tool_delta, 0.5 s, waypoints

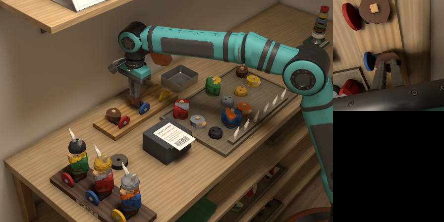R -82 964 1348, 0 100 1, -75 -1 66, 11. Base. Camera 1043, 2 61 79, 100 -3 0

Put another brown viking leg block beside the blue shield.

R501501505500500500489 B500500500
